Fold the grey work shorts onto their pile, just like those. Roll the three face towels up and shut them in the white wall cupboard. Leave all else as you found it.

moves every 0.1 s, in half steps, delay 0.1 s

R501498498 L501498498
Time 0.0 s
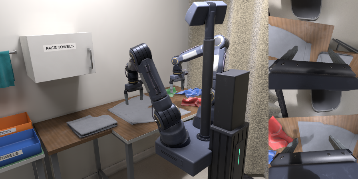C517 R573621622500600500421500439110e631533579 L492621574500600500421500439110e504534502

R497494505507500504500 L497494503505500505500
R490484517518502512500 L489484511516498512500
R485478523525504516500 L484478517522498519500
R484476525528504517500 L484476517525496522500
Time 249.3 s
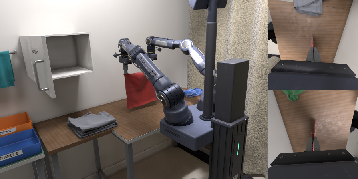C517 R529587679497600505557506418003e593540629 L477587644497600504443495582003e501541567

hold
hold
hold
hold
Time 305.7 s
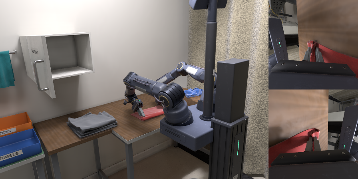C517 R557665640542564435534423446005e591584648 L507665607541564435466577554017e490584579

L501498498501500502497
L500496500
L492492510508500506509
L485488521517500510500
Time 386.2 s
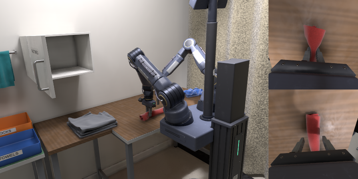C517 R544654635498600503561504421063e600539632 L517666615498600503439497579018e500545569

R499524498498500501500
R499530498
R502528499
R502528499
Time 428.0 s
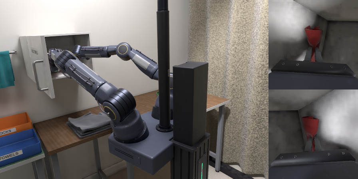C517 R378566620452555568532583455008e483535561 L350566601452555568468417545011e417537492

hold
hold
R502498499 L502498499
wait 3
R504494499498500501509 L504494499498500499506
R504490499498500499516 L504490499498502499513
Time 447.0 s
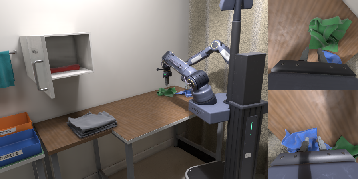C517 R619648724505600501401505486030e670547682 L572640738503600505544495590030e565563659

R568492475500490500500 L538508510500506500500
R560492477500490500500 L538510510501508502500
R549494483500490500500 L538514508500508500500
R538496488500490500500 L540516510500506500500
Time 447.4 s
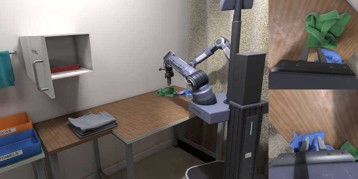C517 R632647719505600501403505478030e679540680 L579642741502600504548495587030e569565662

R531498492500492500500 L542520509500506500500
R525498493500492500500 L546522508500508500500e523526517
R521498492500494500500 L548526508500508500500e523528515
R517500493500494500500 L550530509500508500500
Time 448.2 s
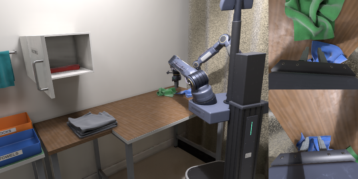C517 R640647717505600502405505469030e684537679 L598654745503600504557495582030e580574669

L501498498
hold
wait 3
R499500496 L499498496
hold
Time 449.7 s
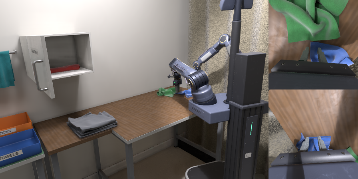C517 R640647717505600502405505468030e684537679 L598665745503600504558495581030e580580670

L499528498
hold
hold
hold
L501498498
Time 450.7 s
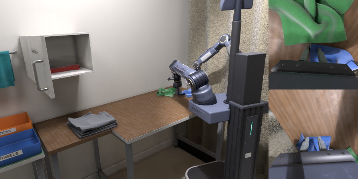C517 R640647717505600502405505468030e684537679 L598669745503600504558495581030e580583670

hold
R500498500 L499506496503500497493
L499506496511500493500
L499504496512500491486
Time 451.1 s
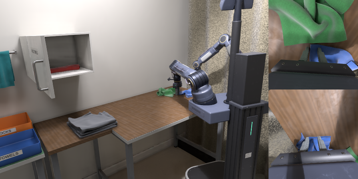C517 R640647717505600502405505468030e684537679 L598669745505600506558492581030e578582669

hold
L502506499503500497475
hold
hold
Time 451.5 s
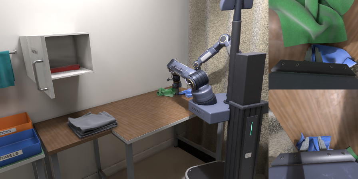C517 R640647717505600502405505468030e684537679 L598669745508599511558486580003e575580668

L500506494
hold
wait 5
L498484494499500502500
L496464495499500504500
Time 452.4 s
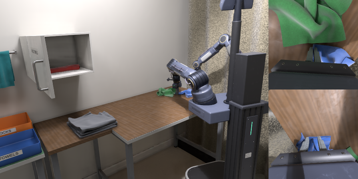C517 R640647717505600502405505468030e684537679 L598669745508599512558486580003e575579668

R498498499499502498500 L493452498499500504500
L489450499499500504500
R496500499 L485452500499498504500
R496500499 L485454500499498504500
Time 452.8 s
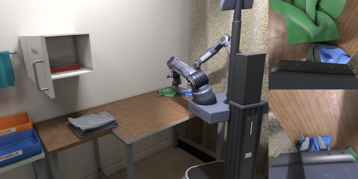C517 R640647717505600501405506469030e683537679 L596659745505599511558488581003e575573667

R494500500 L483456498499498504500
R494498500 L481456499499498504500
R490498501 L475458500499498504500
R486500502 L471460502501496504500
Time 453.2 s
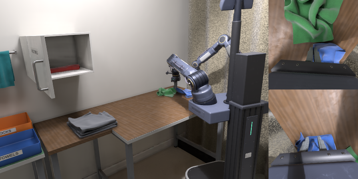C517 R638647717505600501405506469030e682538679 L593651745502599510557490581003e575569666

R482500503 L465460501502496506500
R480500503 L463462500502496506500
R476500502 L461464502502496506500
R472500503 L459470503502496506500
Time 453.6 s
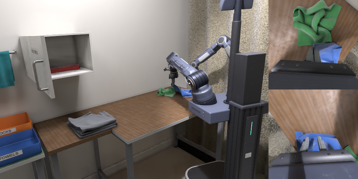C517 R634647718506600501405506469030e679540680 L585643746498599512555491583003e573565664

R470500504 L459476503502496506500
R469502506 L459480503502496506500
R465504507 L460482505502496508500
R459504509 L460486507502496508500
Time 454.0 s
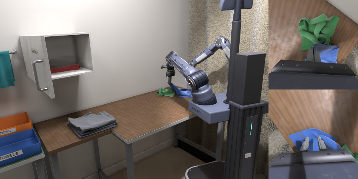C517 R628648720506600501405506469030e674543681 L577638747494599513553493584003e572564663

R453504511 L458490507502496508500
R453506511 L458492507502496508500
R470504504 L472494505504496505500
R490500501
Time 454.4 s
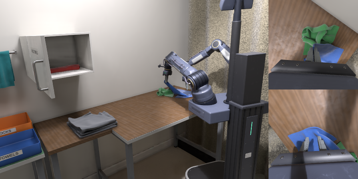C517 R618649722506600501405506469030e668548682 L568637749489598514552494586003e572565663

hold
hold
hold
hold
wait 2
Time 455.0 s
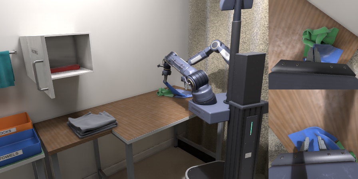C517 R618649722505600501405506469030e668548682 L568636749488598514551493586003e571565663

hold
R518494504500486500500 L509498502
R534492510500472500500 L519498507501500498500
R541490512500464500500 L525500510503498497500
R536490511500464500500 L525502510505498496500
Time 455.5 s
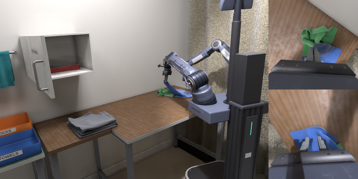C517 R623648724505600502411506454030e673546683 L571637751489598515551492586003e573566664

R534490510501464502500 L525502510505498495500
R534492510501466502500e538498510 L525502508
R531494508500466500500e536500509 L525504508503500497500
R532494510502464499500 L527504509505500496500
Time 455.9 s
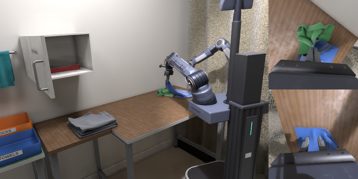C517 R630647726504600503425505434030e680545684 L576638753492598518550489586003e575567665

R529494509500464500500 L527504509505498495500
R527494507500466500500 L527504507505498495500
R525496508500466500500 L527506507
R524498506500464500500 L527508507503498495500
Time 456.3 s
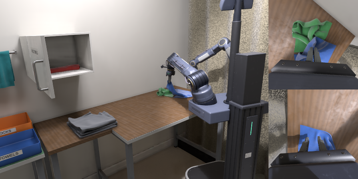C517 R635646729503600504445505417030e686544685 L581639755495598521549484586003e576568666

R522498506500464500500 L527508509503498495500
R521498507502466499500 L527510507505498495500
R519500507502466499500 L529514507503496497500
R518502505500464500500 L529516507503496497500
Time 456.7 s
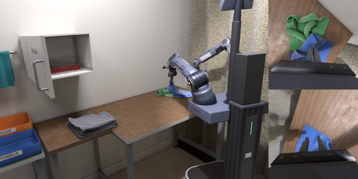C517 R640646730502600506468506406030e691545686 L587641758498597523547481586003e579570667

R518502505500464500500 L531518506503498497500
R518502505500464500500 L530520504503498495500
R516502504500464500500 L532524504503496495500
R516502504500466500500 L532526504503496495500
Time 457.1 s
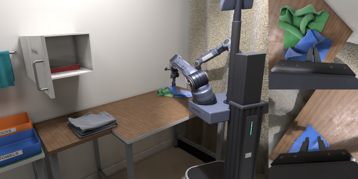C517 R643647732500600506493506400030e695546687 L593646759500597524544478587003e582573669

R516502504500466500500 L532528504503498497500
R514504505500464500500 L532530504503498497500
R512506505500464500500 L535530505503496495500
R509506504500466500500 L532528504503496495527
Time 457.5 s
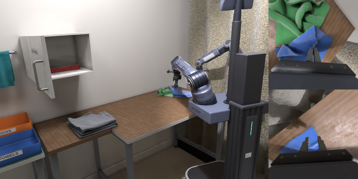C517 R646648733499600505519505402030e699548688 L600653761502597526542476587003e585576670

R504506501500474500500 L519518501
R501506498502482499500 L508506498502500499500
R499506498502486499500
R499506498500486500500
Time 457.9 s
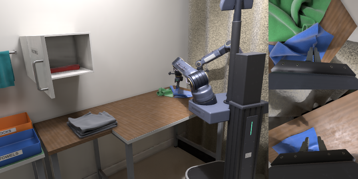C517 R647649734498600506534506406030e700549689 L603655761503596527541475587016e586578671

R499506498500486500500
R499504498500486500500
R501502498
R501500498
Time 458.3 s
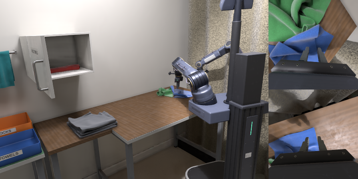C517 R647650734498600505542505409030e701550690 L602655761503596527541474587030e586578671

hold
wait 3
R498498499
hold
R499498496
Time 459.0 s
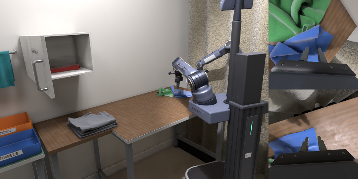C517 R646650734498600505542505409030e701550690 L602655761503596527541475587030e586578671

hold
hold
R500502500500496500500 L497466488498498499500
R499504502500492500500 L496436478495496497500e483466490
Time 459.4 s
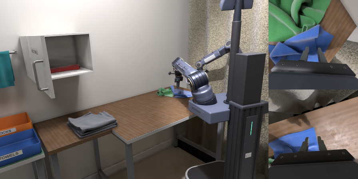C517 R646651733498600505543505410030e701550690 L602653761503597526541475588030e585576670

R501506502500490500500 L495434472495494497500
R501506502500490500500 L490458463493494498500
R498506501500490500500 L485478454489496499500
R498506501500488500500 L480490443487496499500
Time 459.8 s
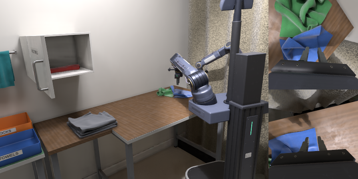C517 R646652734497600504549505413030e701552691 L600643754503598521537479590030e580567667

R498504499500488500500 L473498433487496499500
R499504498500488500500 L470498427487496499500
R499504498500490500500 L472498429487498499500
R500504500500492500500 L476502434487498499500
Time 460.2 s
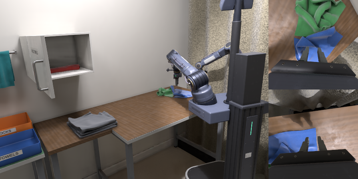C517 R646653734497600504556505417030e701553691 L595643740503599513535487593030e572559661

R500502500 L479514439490498501500
R499502498e504510505 L482528443492498502500
L485544446492498502500
R501502498 L487550454494498502500
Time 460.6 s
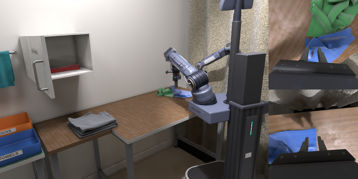C517 R646654735497600504558505418030e702555692 L591649728502600507533493594030e567556657

L494534471496498501500
L498512486
hold
hold
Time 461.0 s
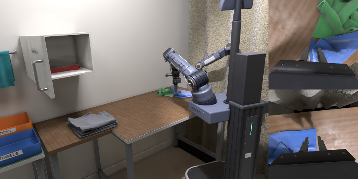C517 R646654735497600504558505418030e702555692 L590653725502600505532494594030e566556657

R499502498502500499497 L497506490
R499506498502500499497 L495512481500502500500
R501510496 L494516477500504500500
R501510496 L494516479500504500500
R501510498500502500500 L495516483
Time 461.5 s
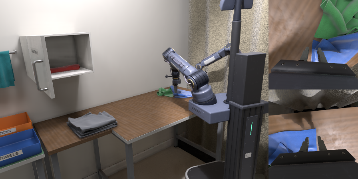C517 R646656734497600505558505418027e701555692 L590656722502600505534494594030e564556656

R501512498 L496518485500502500500
R501514498 L497518490500504500500
R501514498500502500500 L498520492
R499514498 L499520496500502500500
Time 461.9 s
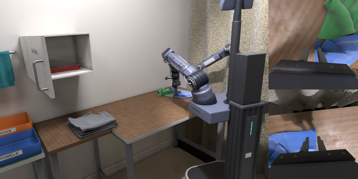C517 R646659734497600505557505418027e701557693 L589660719502600505536495593030e563557656

R499516498 L501524498
R499518498 L499526498
R499520498 L499524498
R501520498 L500518500
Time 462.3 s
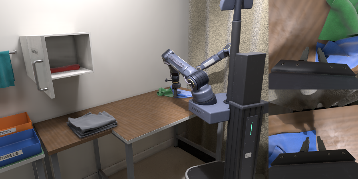C517 R646663734497600505556505417027e700559694 L588665719502600505537495593030e563561658

R502516499 L502510501
R502512499 L504504507
R499512498 L508504514
R499512498 L510502522
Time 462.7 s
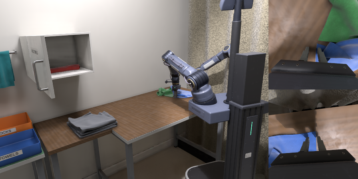C517 R646666734497600504556505417027e699561695 L589668720502600505537495593030e564563659

R499510498 L513500525
L509498518
hold
hold
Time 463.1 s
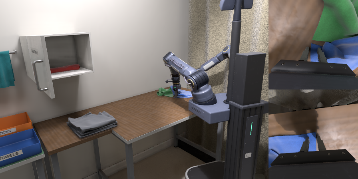C517 R646668734497600504556505417027e699562695 L591668725502600505537495593030e566565661

hold
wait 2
R500500500 L499502498
R500504500 L499504498
R501506498 L499506498
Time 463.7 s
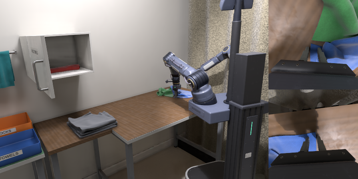C517 R646669734497600505556505417027e699562696 L591669725502600505537495593030e566565661

R501506498 L501506498
L501506498
R501504498501500502494 L501506498500500500491
R501504498508500506500 L499506498508500498500
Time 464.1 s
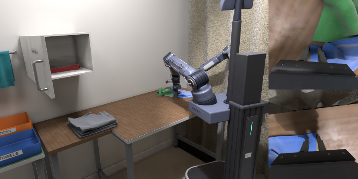C517 R646669734497600505556506417027e699562696 L591669725502600505537494593030e566566661

R501504498515500508490 L501506498515500494484
R501504496510500508490 L499504496513500494500
hold
R501506498500500500500 L499506496
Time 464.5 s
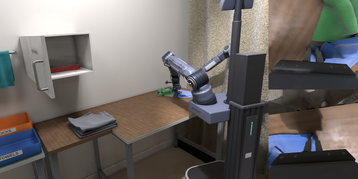C517 R646669734492599512556515418012e700560694 L591669725505599513536486592014e564564659

R501506498500500500494 L499506496498500501493
R501504498500500500494 L499506496498500501493
hold
hold
hold
